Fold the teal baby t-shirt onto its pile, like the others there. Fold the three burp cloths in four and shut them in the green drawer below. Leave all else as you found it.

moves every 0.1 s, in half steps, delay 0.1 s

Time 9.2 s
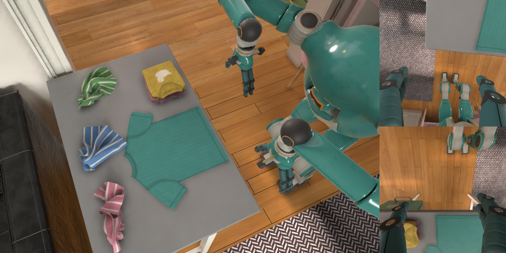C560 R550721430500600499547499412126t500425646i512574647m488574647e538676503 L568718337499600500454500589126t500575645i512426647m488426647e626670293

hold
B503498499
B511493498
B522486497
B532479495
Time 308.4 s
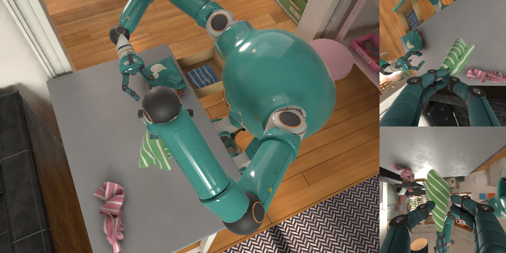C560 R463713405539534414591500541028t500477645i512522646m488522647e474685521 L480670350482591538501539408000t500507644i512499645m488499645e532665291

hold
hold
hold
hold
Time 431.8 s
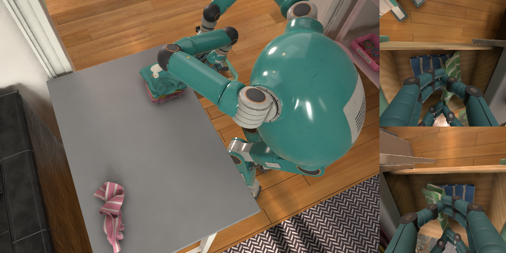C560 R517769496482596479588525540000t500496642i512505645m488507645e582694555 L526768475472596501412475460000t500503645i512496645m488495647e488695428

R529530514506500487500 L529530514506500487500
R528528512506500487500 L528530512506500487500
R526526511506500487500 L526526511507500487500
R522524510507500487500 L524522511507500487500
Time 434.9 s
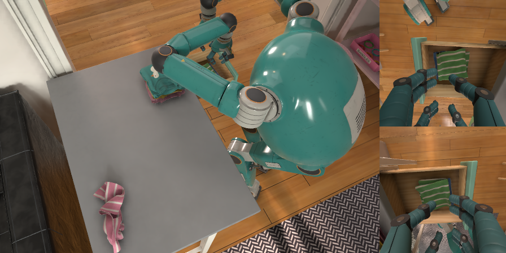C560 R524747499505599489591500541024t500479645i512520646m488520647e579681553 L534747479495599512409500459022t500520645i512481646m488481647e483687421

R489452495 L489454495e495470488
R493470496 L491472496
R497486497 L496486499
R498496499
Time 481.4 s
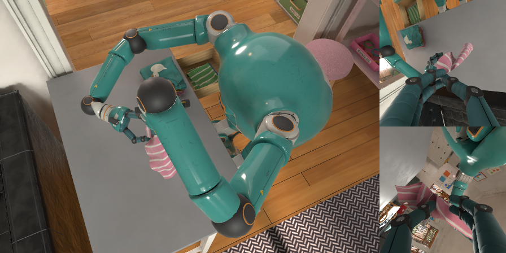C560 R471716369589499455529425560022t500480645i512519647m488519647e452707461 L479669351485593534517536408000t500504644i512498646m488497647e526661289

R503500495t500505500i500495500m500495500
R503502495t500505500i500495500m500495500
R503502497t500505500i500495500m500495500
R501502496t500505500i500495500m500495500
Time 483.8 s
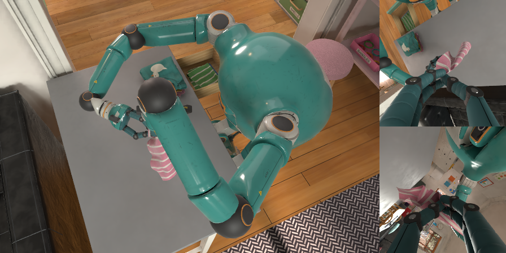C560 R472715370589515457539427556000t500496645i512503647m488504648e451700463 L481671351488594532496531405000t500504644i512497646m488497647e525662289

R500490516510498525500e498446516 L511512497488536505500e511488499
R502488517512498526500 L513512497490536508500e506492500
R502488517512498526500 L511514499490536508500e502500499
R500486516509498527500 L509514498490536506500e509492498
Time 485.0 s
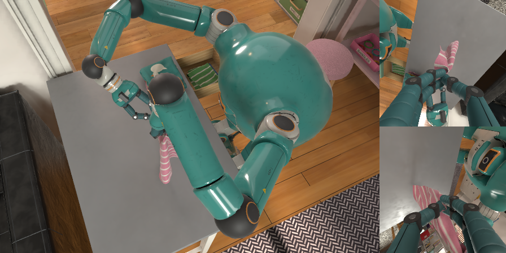C560 R473709382566569470574449543000t500497645i512503647m488503647e453670471 L488680350494599516425506434000t500504644i512497646m488497647e528660288

R506484516510498525500 L512516503493536502500e504496499
R508484517512496526500 L512516503493536502500e509492498
R508484517512496526500 L512516501494538500500e502498499
R506484518510498525500 L512518501494538500500
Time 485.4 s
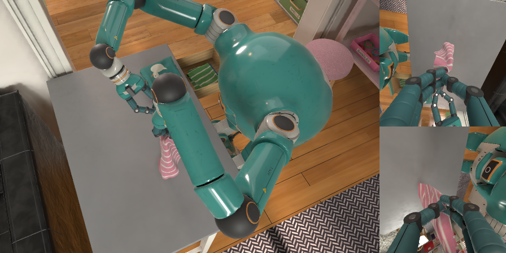C560 R474706386552583478582460542000t500497645i512503647m488503647e456662472 L490683350496599512410502457000t500504644i512497646m488497647e528660288

R506484518510498525500 L512520503494538500500
R508484519512498526500 L513518506494538500500
R510484517512498526500 L514518504494536500500e498504499
R510482517510498525500 L514520504496536501500e508492500
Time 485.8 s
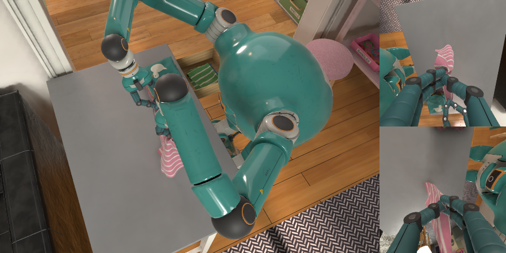C560 R475703390535592485588473540000t500497645i512503647m488503647e460654472 L493688351499600508401500483000t500504644i512497646m488497647e527661288

R510482517510498525500 L514520504496536501500e506494500
R510482517512498526500 L514518504494538500500
R510482517512498526500e514474493 L513520506494538500500
R512482518512498526500e506486491 L513520506494536500500
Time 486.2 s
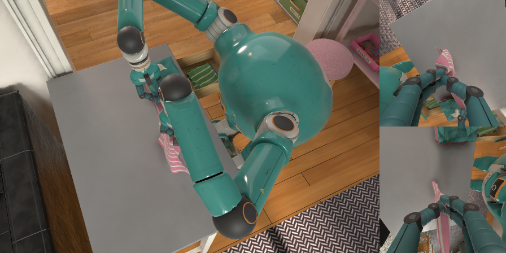C560 R477699394517598493591487540000t500497645i512503647m488503647e463647472 L496692352500600504401500511000t500504644i512497646m488497647e527662288

R512484516510498523500e503494490 L513520506496534501500
R509486513509498521500e501496490 L511516505496530501500
R506490510507498514500e502496492 L508514502496522501500
R504492507504498509500 L506508502498514499500
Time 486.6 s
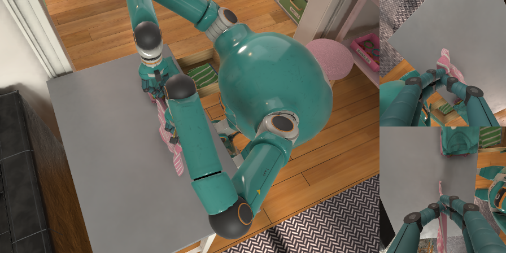C560 R478696397502600499591499541000t500497645i512503647m488503647e464646470 L498695353500600500405500532000t500504644i512497646m488497647e525663289

hold
L502500501500502500500
hold
hold
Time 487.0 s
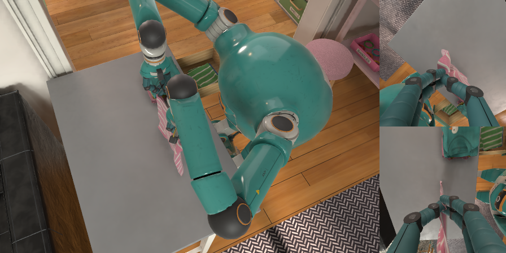C560 R479696397500600499591500541000t500497645i512503647m488503647e464645470 L499696353500600500406500535000t500504644i512497646m488497647e525663288

hold
hold
hold
hold
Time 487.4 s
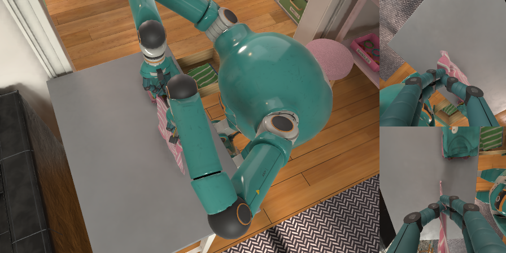C560 R479696397500600500591500541000t500497645i512503647m488503647e464646470 L499696353500600500406500535000t500504644i512497646m488497647e525663289

hold
hold
hold
hold
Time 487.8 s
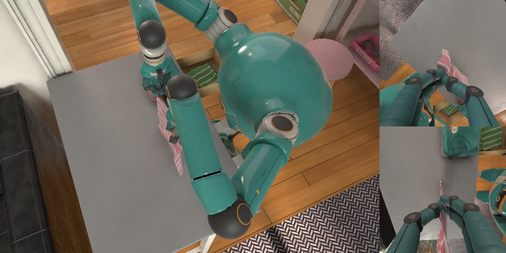C560 R479696397500600500591500541000t500497645i512503647m488503647e464646470 L499696353500600500406500535000t500504644i512497646m488497647e525663289

hold
hold
hold
hold
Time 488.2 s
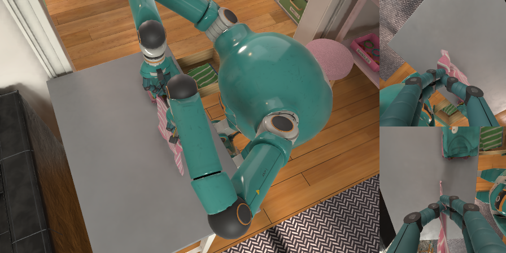C560 R479696397500600499591500541000t500497645i512503647m488503647e464646470 L499696353500600500406500535000t500504644i512497646m488497647e525663288

hold
R494506498 L495508497
R488514497 L491518496
R479522492 L486528492500496500500
R472526488 L480536491
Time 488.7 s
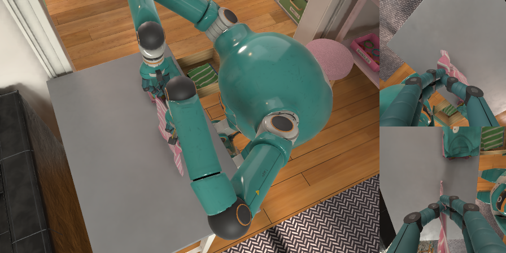C560 R477698397500600499591500541000t500497645i512503647m488503647e463647469 L497698352500600500406500534000t500504644i512497646m488497647e525665288

R468530487 L474540487500496500500
R466532487 L471540484
R464532486 L467538483e499518496
R463530484 L465536484e500518494
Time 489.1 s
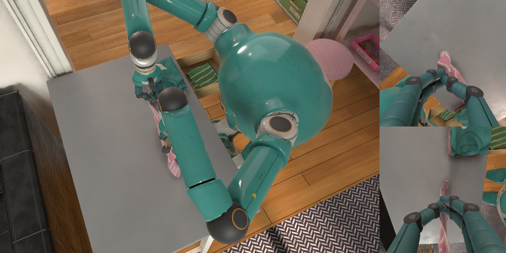C560 R470704394501600500591500541000t500497645i512503647m488503647e461651467 L492707349500600500405500532000t500504644i512497646m488497647e524670286

R463530484 L465536484e497520495
R463528484501500502500 L463534484e494518498
R462528486 L461532483
R463528484 L461532482
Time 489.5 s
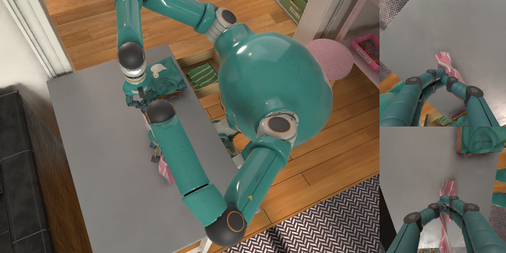C560 R462711390500600500591500541000t500497645i512503647m488503647e458655464 L484714346501600500405500532000t500504644i512497646m488497647e523674286

R463528484 L461532482
R461528483 L461530482
R463526484 L459528483
R463526484 L459528483
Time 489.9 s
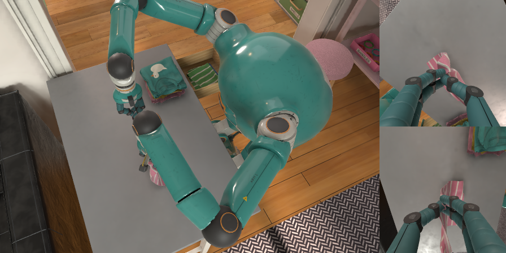C560 R454717386500600500591500541000t500497645i512503647m488503647e457660460 L476721342501600500405501532000t500504644i512497646m488497647e521678287

R463526484 L460530481
R461528483 L460530481
R461526483 L460530481
R463526484 L461528483e490510506
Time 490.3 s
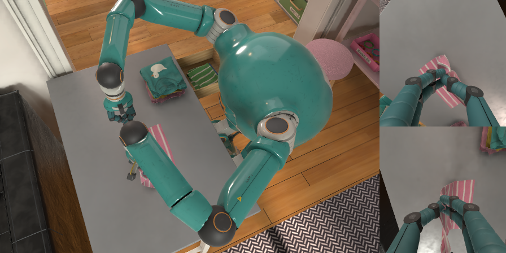C560 R446722383500600500591500541000t500497645i512503647m488503647e455664456 L467727338501600500405501532000t500504644i512497646m488497647e518682288

R464524486 L463524484e487506509
R470522488 L467520485
R478516490 L476518489
R485510494 L486512492
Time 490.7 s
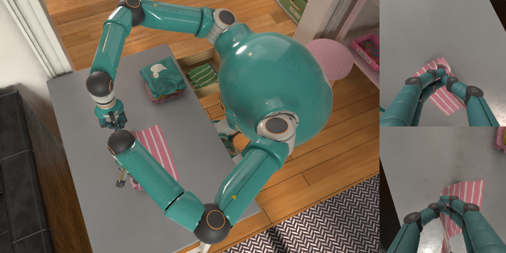C560 R438728379500600500591500541000t500497645i512503647m488503647e455667452 L459733335501600500405501532000t500504644i512497646m488497647e516684289

R492504498 L493504496
hold
hold
hold
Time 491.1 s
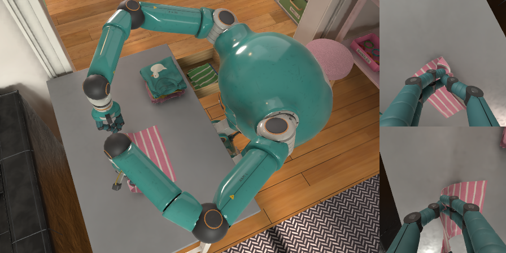C560 R438728379500600500591500541000t500497645i512503647m488503647e455668452 L458733334500600500405500532000t500504644i512497646m488497647e516685290

hold
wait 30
R505500503499500502500 L504502501
R513502507499502504500 L509502504499500502500
R524506512496502507500 L516504508499502502500
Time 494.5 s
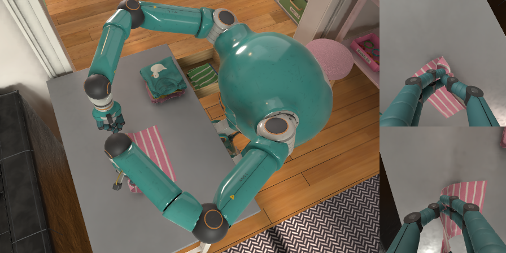C560 R439728380499600499591502541000t500497645i512503647m488503647e455667453 L459734335500600500405500532000t500504644i512497646m488497647e516685289

R531508514495502511500 L522506510499502502500
R533510517494502513500e503480534 L526508513498504501500
R535510517494502513500e504480530 L527510513497504503500
R534512519494502513500 L527512513499504504500
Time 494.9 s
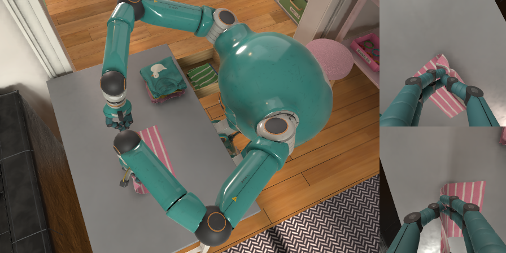C560 R445731383489599495591512539000t500497645i512503647m488503647e455664460 L464735337498600498406498534000t500504644i512497646m488497647e518685288

R534514519494502513500 L526512513
R535514517494502513500 L526510513499502502500
R535516517494502513500 L526512513497504503500
R533518517494502513500 L526514513
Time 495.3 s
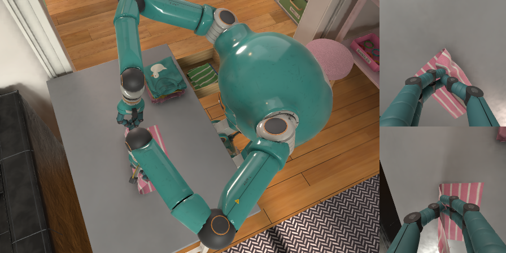C560 R453734387479597491590523537000t500497645i512503647m488503647e455663464 L469738340495600498407496536000t500504644i512497646m488497647e520686286

R531518516494502513500 L524516512499502502500
R529520516494502513500 L524516512499504504500
R529520514494502513500 L524516512
R529522514496502514500 L524518512497504503500
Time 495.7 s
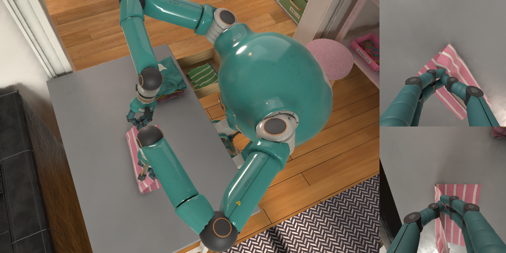C560 R459738390469594487588533534000t500497645i512503647m488503647e455663466 L474741343493600497408495538000t500504644i512497646m488497647e521687285

R527524513496502514500 L522520512
R526526513494502513500 L520522511499502504500e505502495
R525528515494502513500e498508485 L518522511499502504500
R524530512496502514500e495512478 L518522509497504503500t500478487
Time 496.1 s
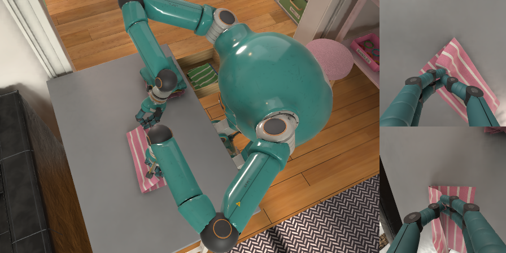C560 R464743393460590485585543532000t500497645i512503647m488503647e455665464 L478746345490599495409492540000t500504644i512497646m488497647e522688285

R522532510497500512500e497514472 L516524508
R520534509495500511500 L515524506499502502500
R518530509496500509500 L511522505
R513524507498502508500 L507516504499500502500
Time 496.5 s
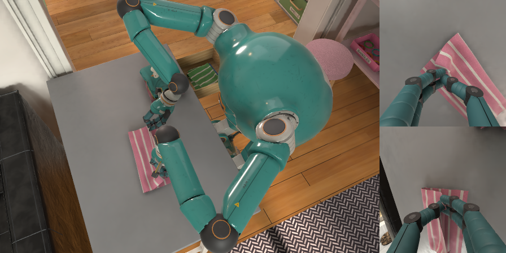C560 R469750395452586482580552530000t500497645i512503647m488503647e454669458 L482751347488599495409491541000t500504644i512497646m488497647e522691284

R507516504 L505510503
R504508501499500502500 L504506501
hold
hold
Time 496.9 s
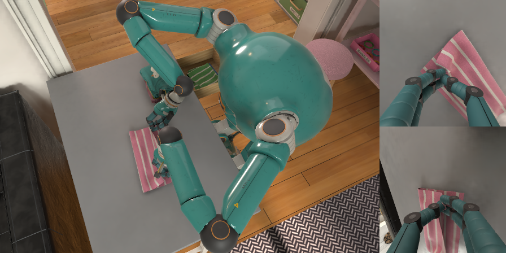C560 R469752395451585482580553529000t500497645i512503647m488503647e453671456 L482752347488599495409491541000t500504644i512497646m488497647e522692284

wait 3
R499498502t500521487i500482490m500480489 L501498498t500480488i500515491m500518490
R501498502501500498500t500508494i500494495m500493494 L502494499t500493495i500504496m500506495
R506498502502500494500t500489500i500511499m500511499 L505492497t500511500i500488500m500489499
R506498502504500493500t500479501i500518500m500517499 L505492495501500498500t500520502i500481501m500482500
R506496502504500493500t500478502i500520500m500520500 L507494496t500521502i500481501m500480500
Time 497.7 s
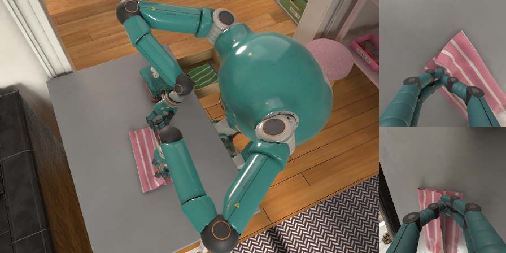C560 R470752396453586483581550530000t500492644i512508646m488508646e453670457 L483751347488599494409491541000t500509643i512491645m488492646e523691284

R508496502504500493500t500487501i500513501m500513501 L507496498501500498500t500512502i500488501m500488501
R507496504504500493500t500496500i500505500m500506500 L507498498501500498500t500504500i500496500
R507496504504500493500m500501500 L507498496
R506496502502500492500 L507498496501500498500
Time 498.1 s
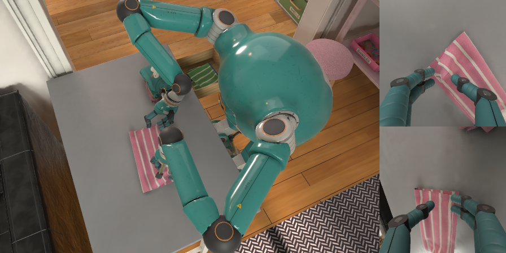C560 R471751396457589485584545531031t500476645i512523647m488523646e454669459 L484750346489599495409492541031t500525646i512477647m488477647e524690283

R506498502502500494500 L507498498
R504500501503500497500 L504498499501500498500
R504498501503500497500 L502498499501500496500
R506488502504500493500 L503494497505494489500
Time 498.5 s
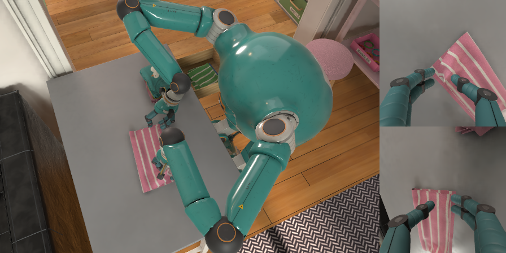C560 R473751397461591487585541532030t500476645i512523646m488523646e454669459 L486750346491599495409493541031t500524645i512477646m488477647e525690283

R507476504506502487500e507476514 L505486495509488482500
R503462503510502478500e511466521 L507472496508486486500
R500452500513500473500 L505460495503486495500
R493450496512500470500 L497450497500486500500
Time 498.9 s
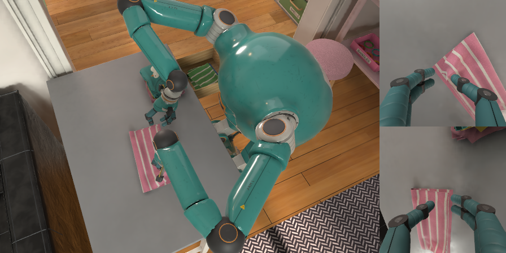C560 R474744397472596492590529533030t500476645i512523646m488523646e455663463 L487745345500600500406500534031t500524645i512477646m488477647e526687282

R487456494512500472500 L487450501500486500500
R483468493510500478500 L485458502500486500500
R487480494506500485500 L489472501500488500500
R492492498 L496484501
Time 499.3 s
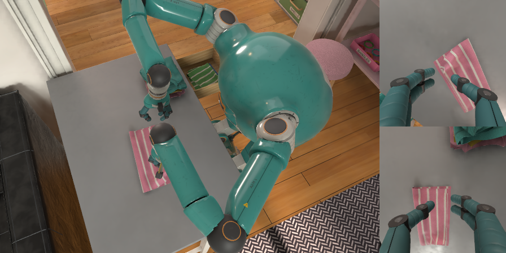C560 R472736396491600500593509535030t500476645i512523646m488523646e456662466 L485736345500600500403500523031t500524645i512477646m488477647e525683283

R498498499
hold
hold
R495500497500496500500 L500500500500492500500
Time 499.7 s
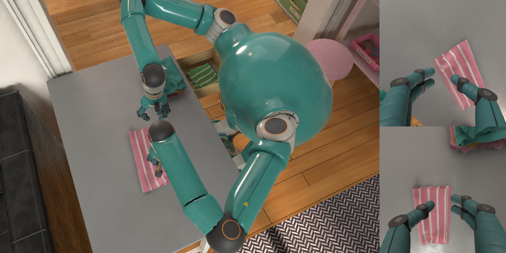C560 R472736396492600500593507535030t500476645i512523646m488523646e456662466 L485734345500600500402500522031t500524645i512477646m488477647e525683283

R487500493502490499500 L499500502500486500500
R480500491502484499500 L499500504498478499500
R476502488501478498500 L501502504499470498500e495494503
R473502485501474498500 L500502506500466500500
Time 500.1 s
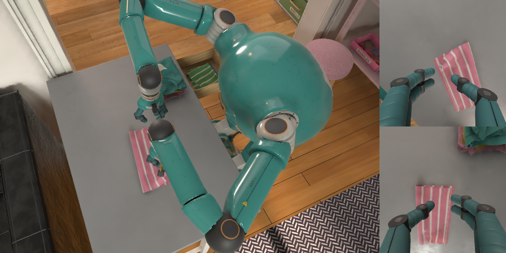C560 R467736394494600500588505548030t500476645i512523646m488523646e455663465 L485735346500600500400500503031t500524645i512477646m488477647e524683284

R472502482501474498500 L500502506500464500500
R472502482501474498500 L502502507500464500500
R473502485501472498500 L500502508500462500500
R475502485501472498500 L499502510500462500500
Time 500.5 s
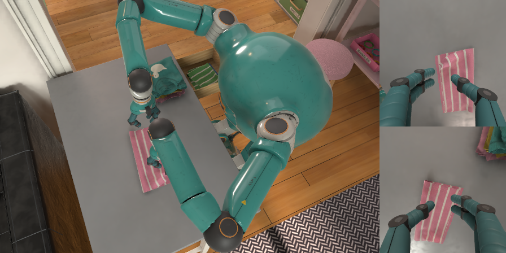C560 R461736390496600500576504564030t500476645i512523646m488523646e454666464 L485735348500600500403500475031t500524645i512477646m488477647e523682284

R477504484501474498500 L499504510500464500500
R478504482501474498500 L499504510500464500500
R479504484501474498500 L499504510500464500500e492494506
R481504485501472498500e500502484 L499504512500464500500
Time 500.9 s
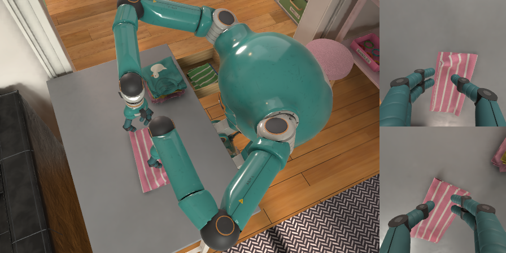C560 R457737387497600499564502577030t500476645i512523646m488523646e454669461 L485736349500600500412500453031t500524645i512477646m488477647e521682286

R483504485502472499500e499504487 L499504512500464500500
R485504486500474500500e500504485 L497504512500462500500
R487506486501474498500e499508489 L497504512500462500500
R489506487501474498500 L497504512500464500500
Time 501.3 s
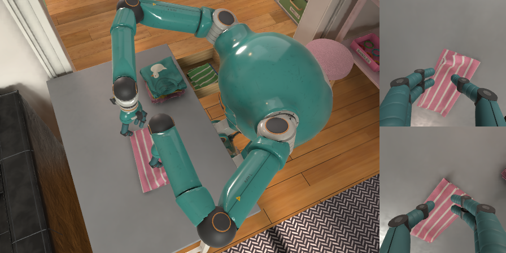C560 R454738384499600500548501588030t500476645i512523646m488523646e453670458 L484737352500600500428500431031t500524645i512477646m488477647e519682287

R491504487501474498500 L496504514500464500500
R493506488501474498500 L498506514502464501500
R495506486501472496500 L498508514501462502500
R498508483501472496500 L496510514501464504500
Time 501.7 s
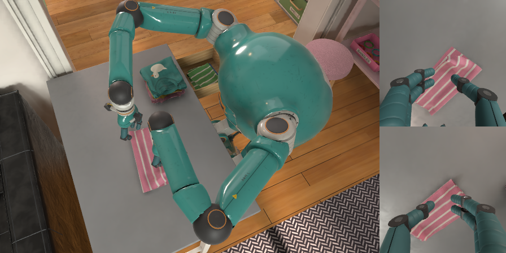C560 R452739381501600500529500596030t500476645i512523646m488523646e453672455 L483738355499600500449500414031t500524645i512477646m488477647e517682289

R499510481501474496500 L496510515501464504500
R502512478501474496500 L495510517503464505500
R502512476502474494500 L495512519503464505500
R505512472502474494500 L495514519501464504500
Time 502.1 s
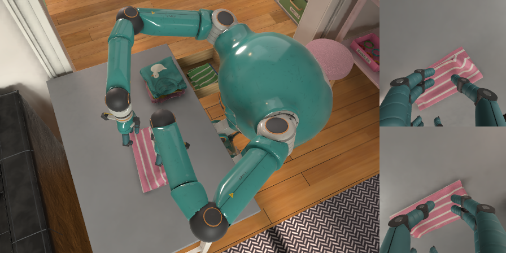C560 R453741376505600502510498600030t500476645i512523646m488523646e453675450 L482740359495600501474500403031t500524645i512477646m488477647e515684290

R506514470501474496500 L495516519501464504500
R508514469499474496500 L492516521501462504500e484500512
R511516468499474496500 L492518523501462504500
R513516468501474496500 L492518523501464504500
